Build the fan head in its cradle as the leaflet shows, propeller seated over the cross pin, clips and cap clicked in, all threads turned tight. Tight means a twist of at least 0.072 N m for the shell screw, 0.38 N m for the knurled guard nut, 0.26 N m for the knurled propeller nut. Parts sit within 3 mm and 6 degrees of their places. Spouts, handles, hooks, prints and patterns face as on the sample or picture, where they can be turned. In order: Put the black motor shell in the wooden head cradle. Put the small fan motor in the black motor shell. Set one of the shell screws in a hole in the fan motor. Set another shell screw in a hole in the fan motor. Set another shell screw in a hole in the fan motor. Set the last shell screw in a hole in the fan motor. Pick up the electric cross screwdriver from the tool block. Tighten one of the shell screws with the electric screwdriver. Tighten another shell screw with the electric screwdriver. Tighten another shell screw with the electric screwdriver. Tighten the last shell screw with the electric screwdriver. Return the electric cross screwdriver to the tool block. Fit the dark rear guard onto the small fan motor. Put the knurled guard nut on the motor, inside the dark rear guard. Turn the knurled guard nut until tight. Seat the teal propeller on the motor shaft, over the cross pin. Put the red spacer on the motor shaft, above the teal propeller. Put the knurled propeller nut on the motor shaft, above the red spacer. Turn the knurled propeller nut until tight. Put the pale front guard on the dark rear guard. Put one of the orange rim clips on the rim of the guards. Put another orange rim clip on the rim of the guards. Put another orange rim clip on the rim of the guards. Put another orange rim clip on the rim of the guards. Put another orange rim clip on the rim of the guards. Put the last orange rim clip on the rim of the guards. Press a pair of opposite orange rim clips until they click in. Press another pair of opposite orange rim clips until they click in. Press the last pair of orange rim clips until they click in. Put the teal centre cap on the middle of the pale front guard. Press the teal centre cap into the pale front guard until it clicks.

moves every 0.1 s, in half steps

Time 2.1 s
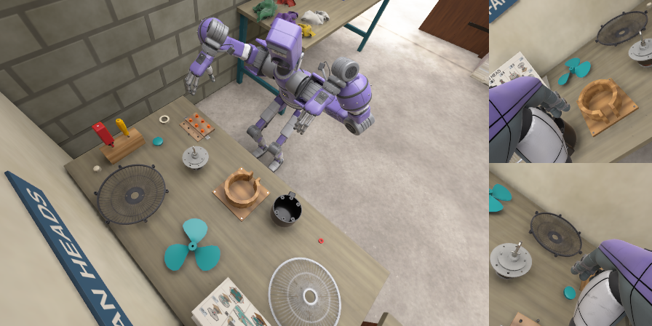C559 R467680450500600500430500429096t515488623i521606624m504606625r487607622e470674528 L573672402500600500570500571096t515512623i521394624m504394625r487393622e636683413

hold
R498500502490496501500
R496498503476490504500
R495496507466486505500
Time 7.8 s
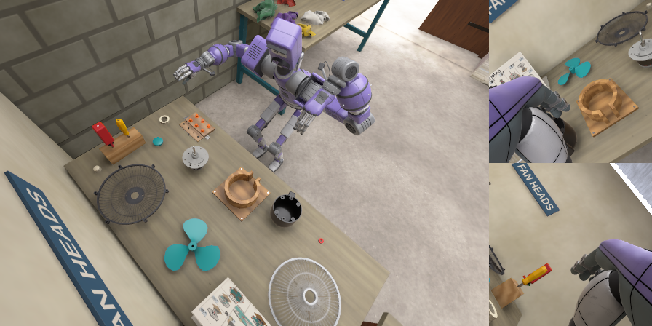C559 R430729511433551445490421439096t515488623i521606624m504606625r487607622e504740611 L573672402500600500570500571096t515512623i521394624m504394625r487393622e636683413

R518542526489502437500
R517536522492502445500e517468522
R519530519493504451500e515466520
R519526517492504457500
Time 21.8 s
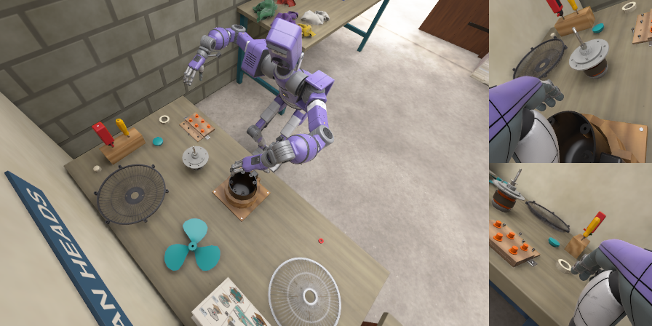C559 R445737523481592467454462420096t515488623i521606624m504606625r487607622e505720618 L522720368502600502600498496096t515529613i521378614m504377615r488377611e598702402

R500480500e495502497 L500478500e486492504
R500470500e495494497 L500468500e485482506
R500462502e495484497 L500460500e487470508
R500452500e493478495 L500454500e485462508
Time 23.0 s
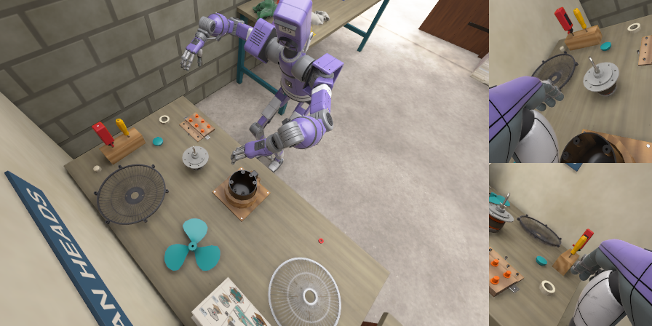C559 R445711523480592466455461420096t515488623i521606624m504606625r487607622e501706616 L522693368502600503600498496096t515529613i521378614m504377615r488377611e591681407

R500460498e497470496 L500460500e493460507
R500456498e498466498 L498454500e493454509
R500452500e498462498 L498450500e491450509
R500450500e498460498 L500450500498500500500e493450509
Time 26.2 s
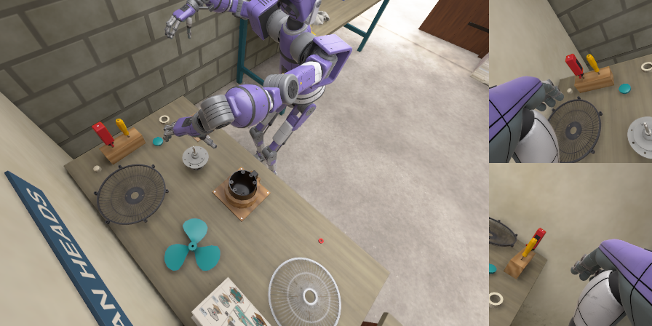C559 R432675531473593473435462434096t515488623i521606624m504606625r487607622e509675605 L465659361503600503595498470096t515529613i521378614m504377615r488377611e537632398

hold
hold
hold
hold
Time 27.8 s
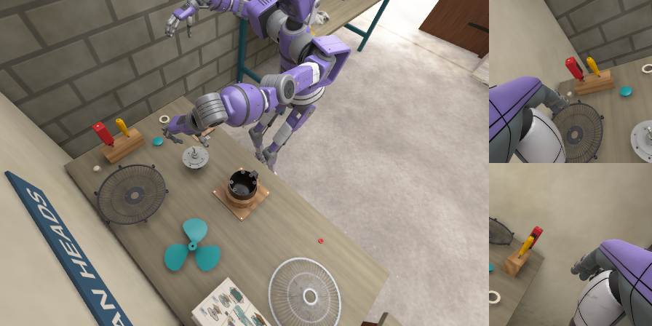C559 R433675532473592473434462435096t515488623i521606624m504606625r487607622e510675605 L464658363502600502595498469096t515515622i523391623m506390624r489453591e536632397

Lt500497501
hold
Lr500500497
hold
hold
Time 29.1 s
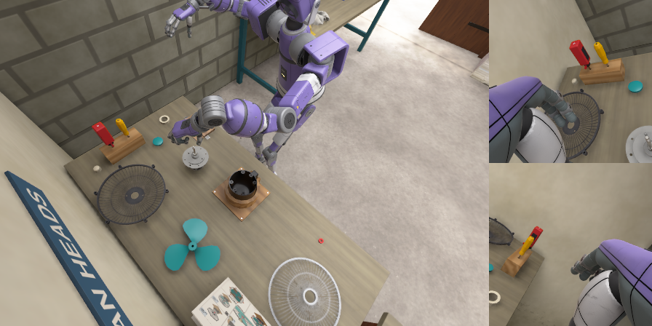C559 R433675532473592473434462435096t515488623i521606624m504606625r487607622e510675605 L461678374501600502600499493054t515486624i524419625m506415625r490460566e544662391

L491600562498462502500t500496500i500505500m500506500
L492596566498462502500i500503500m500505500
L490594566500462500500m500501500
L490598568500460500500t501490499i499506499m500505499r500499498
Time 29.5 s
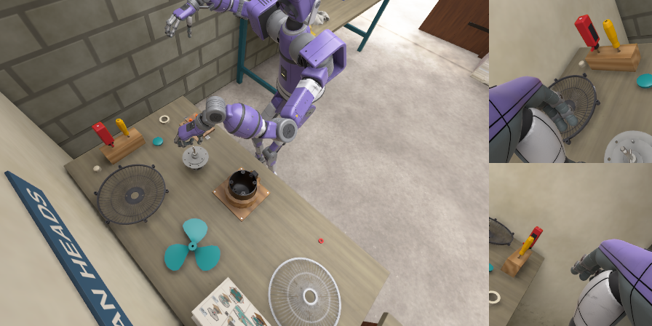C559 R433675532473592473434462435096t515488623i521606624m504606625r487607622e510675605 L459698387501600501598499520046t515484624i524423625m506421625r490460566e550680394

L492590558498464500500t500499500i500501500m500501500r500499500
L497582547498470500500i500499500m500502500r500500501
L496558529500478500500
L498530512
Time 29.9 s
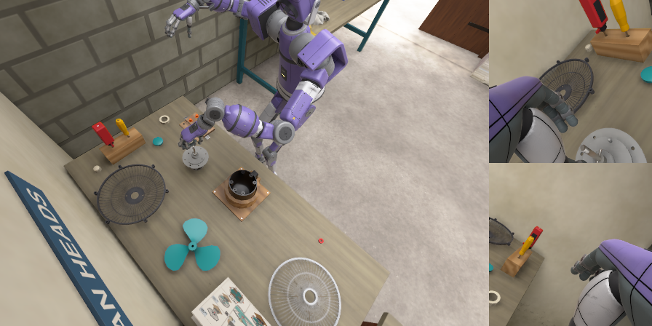C559 R433675532473592473434462435096t515488623i521606624m504606625r487607622e510675605 L459712395500600500592500539044t515482624i524424625m506423625r490460566e551690400

hold
hold
L500524500500500500500
L498548500
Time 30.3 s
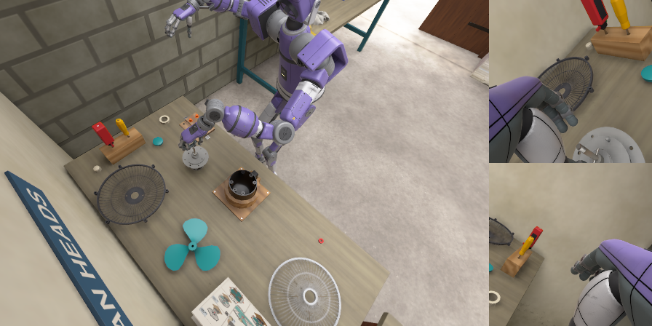C559 R433675532473592473435462435096t515488623i521606624m504606625r487607622e510674605 L458716395500600500592500539044t515483624i524423625m506423625r490460566e551691401

L500566502
L500566500
L500568500
L500564500e513516508
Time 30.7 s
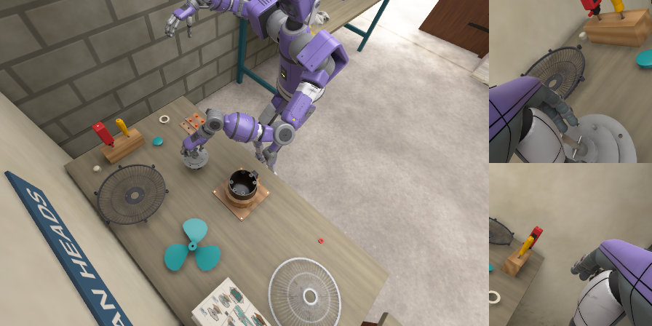C559 R433675532473592473434462435096t515488623i521606624m504606625r487607622e510675605 L458729395501600500592499539044t515483624i524423625m506423625r490460566e554696403

L500552500
L502534500
L502518500
hold
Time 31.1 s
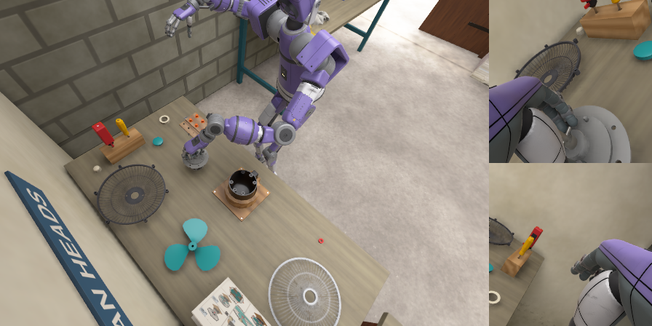C559 R433675532473592473435462435096t515488623i521606624m504606625r487607622e510674605 L458735395500600500592500539044t515482624i524424625m506424625r490460566e555698404

Lt500501500
L500508500t500498500i500502500m500502500
Lt500496500i500504500m500504500
Li500504500
Li500504500m500504500
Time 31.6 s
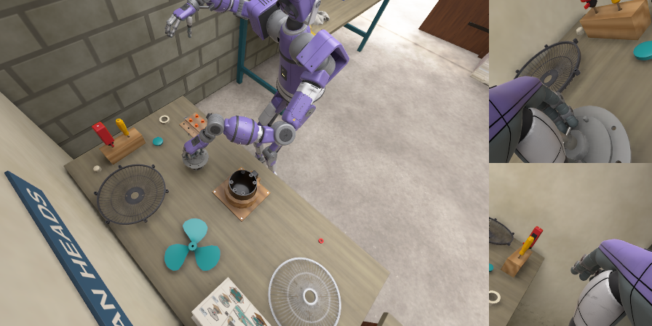C559 R433675532473592473434462435096t515488623i521606624m504606625r487607622e510674605 L458735395500600500592500539040t515482624i524426625m506427625r490460566e555698404

L502508500t500495500i500505500m500504500
Lm500504500
Li500505500m500504500
Lt500495500i500505500m500504500
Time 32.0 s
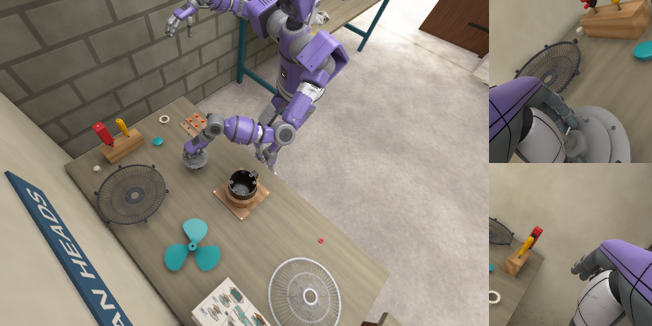C559 R433675532473592473434462435096t515488623i521606624m504606625r487607622e510674605 L458735395500600500592500539034t515480624i524429625m506432625r490460566e555698404

Li500505500m500504500
Lt500495500i500505500m500499500
Lt500494500i500505500
Lt500499500i500506500
Lt501493499i499504499m500503499r500500499
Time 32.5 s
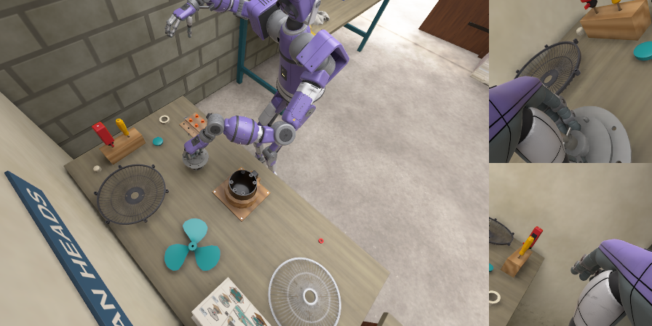C559 R433675532473592473434462435096t515488623i521606624m504606625r487607622e510674605 L458734395500600500592500539030t515478625i524434626m506431625r490460566e555698404

Lt502481495i498509497m500509497r500500497
Lt503469490i498514495m499514495
Lt504467488i498516494m499514494r500500497
L502506500t503467488i498517494m499515494r500500497
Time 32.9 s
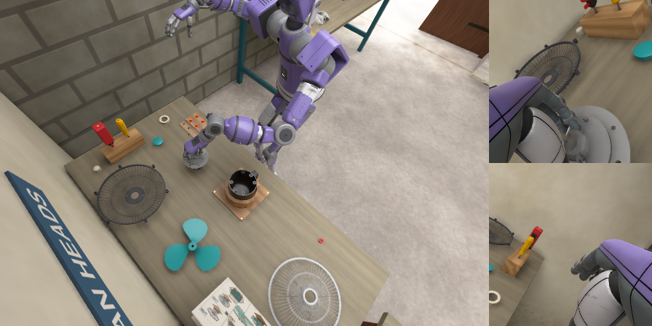C559 R433675532473592473434462435096t515488623i521606624m504606625r487607622e510674605 L458735395500600500592500539026t515475624i524435625m505434624r490460563e555698404

L502498500
L502488498i497516495r500500497
L500476498
L500464500r500499497
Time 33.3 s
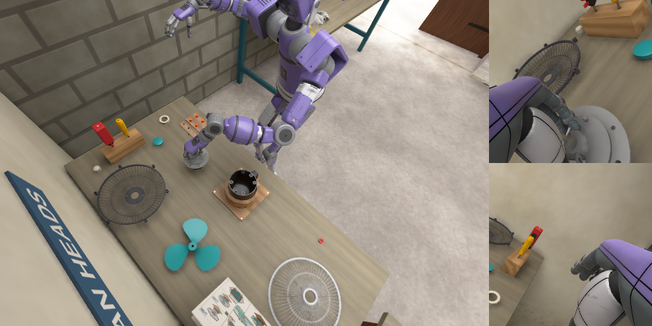C559 R432675532473592473434462435096t515488623i521606624m504606625r487607622e510675605 L459734395501600500592499539026t515475624i524434625m505434625r490460560e555698404

L500452500498504502500
L501444504498508502500
L507424509500512500500i498518494r500499498
L515410518500514500500
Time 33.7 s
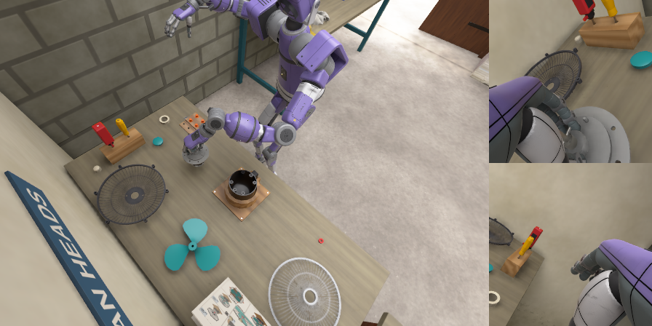C559 R432675532473592473435462435096t515488623i521606624m504606625r487607622e510674605 L459723396501600500594500533025t515475624i524435626m505434625r490458557e555695402

L525402529500518502500
L534410541500520500500t504468488i497516494r500499499
L541408546500522500500
L541410546500522500500
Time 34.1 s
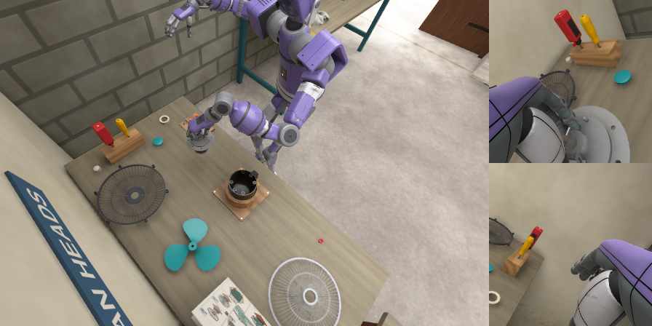C559 R432675532473592473434462435096t515488623i521606624m504606625r487607622e510674605 L466706404500600499598500519025t515475624i524434626m505434625r490457556e556691397

L541418544502520500500
L537426543502518500500
L529442534500514498500
L520456525500510498500e497484490
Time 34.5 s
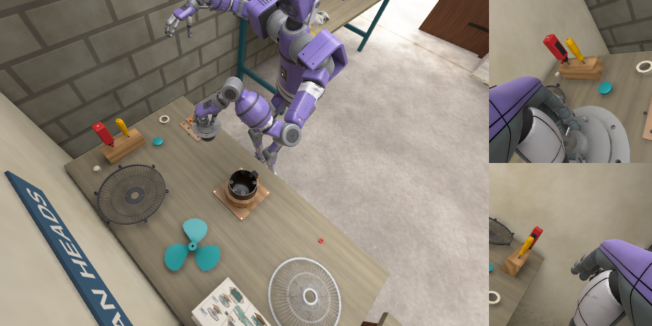C559 R433675532473592473434462435096t515488623i521606624m504606625r487607622e510674605 L473694412500600499600500508025t515475624i524434626m505434625r490457556e557688395

L510472513502506500500e499488492
Le501494496
hold
hold
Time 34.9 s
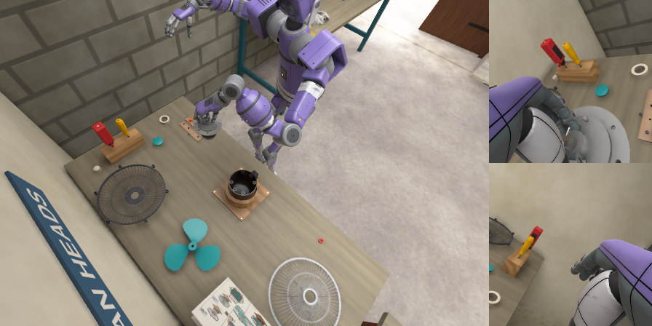C559 R432675532473592473434462435096t515488623i521606624m504606625r487607622e510674605 L474692413500600500600500506025t515475624i524434626m505434625r490457556e557686394

hold
B502503503
B505509508
B509515514
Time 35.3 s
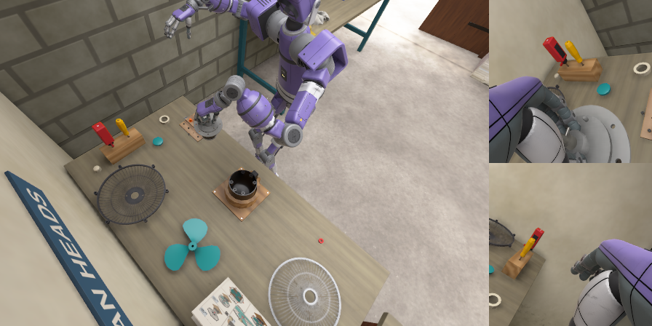C559 R432675529473592472435462434096t515488623i521606624m504606625r487607622e509674603 L475692410500600500600500507025t515475624i524434626m505434625r490457556e557686393

B513522520
L501494496 B516527524
B518532528
B520535532
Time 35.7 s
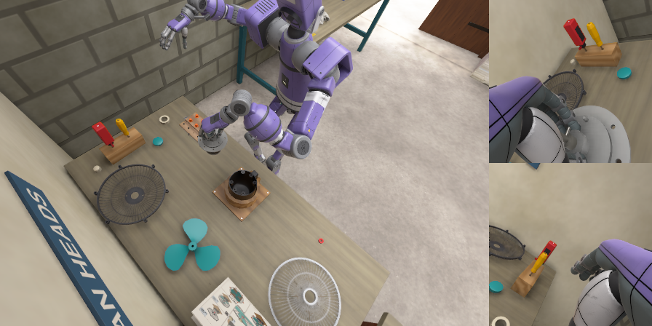C559 R430675505475592471440462430096t515488623i521606624m504606625r487607622e502674586 L482693390500600500599500514025t515475624i524434626m505434625r490457556e565687380

B520537533
B522539535
B521537534
B521536533
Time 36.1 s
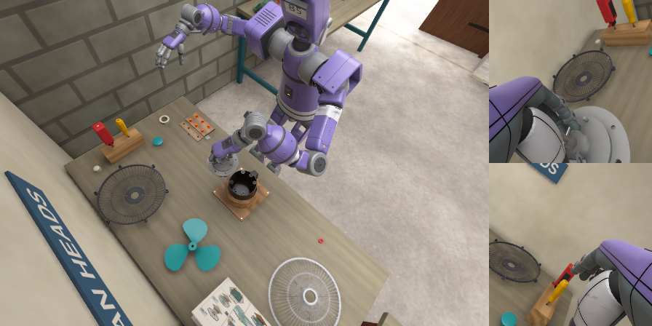C559 R431675472478592469447462424096t515488623i521606624m504606625r487607622e495674561 L494693363500600501597500524025t515475624i524434626m505434625r490457556e577687362

B519533530
B517530527
B514525523
B512520519
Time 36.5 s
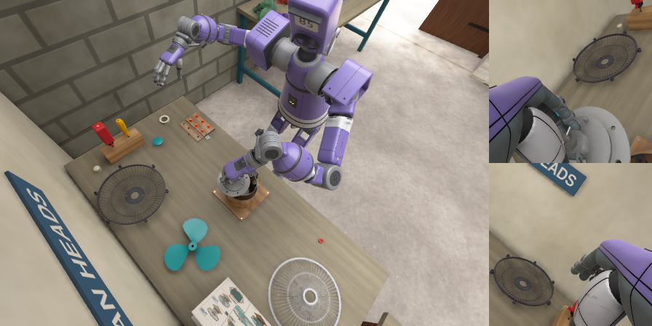C559 R434675448481592467453462420096t515488623i521606624m504606625r487607622e491674541 L505693344500600501595500531025t515475624i524434626m505434625r490457556e588687348

B508514513
B504507506
hold
hold
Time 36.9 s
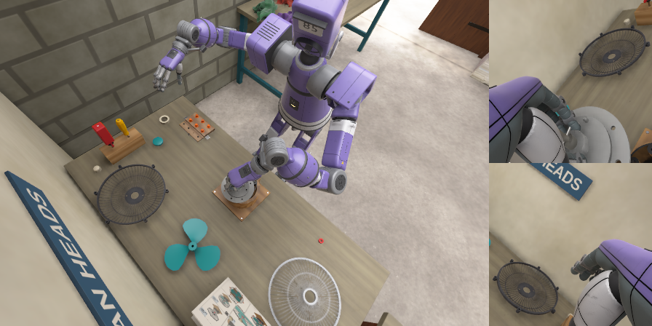C559 R435675443481592467455462419096t515488623i521606624m504606625r487607622e490674534 L507693340500600501594500533025t515475624i524434626m505434625r490457556e592687344

hold
hold
hold
hold
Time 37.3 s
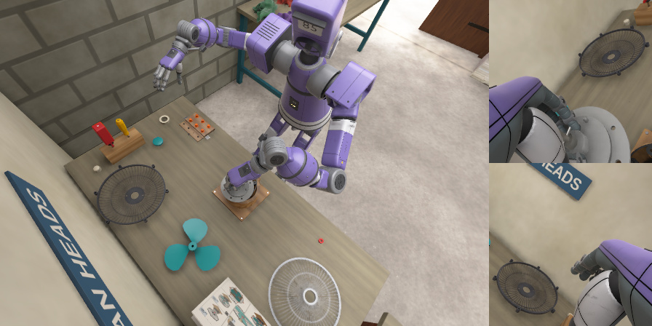C559 R435675443481592467455462420096t515488623i521606624m504606625r487607622e490674534 L507693340500600500594500533025t515475624i524434626m505434625r490457556e592687344

hold
L503490506
L507492517500506500500
L515494532498514500500
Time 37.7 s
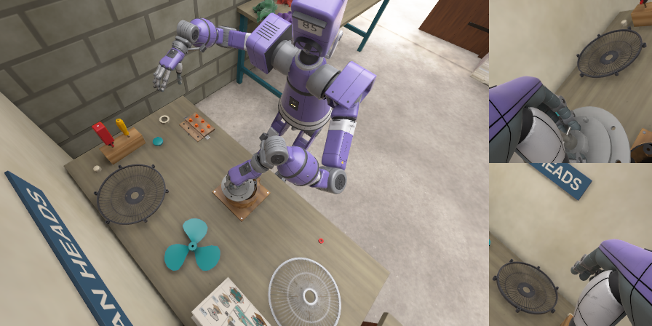C559 R435675443481592467455462420096t515488623i521606624m504606625r487607622e490674534 L507693341500600500595500532025t515475624i524434626m505434625r490457556e592687344

L522498551498522500500
L528500565498528500500
L528506569498530500500
L526512563498528500500
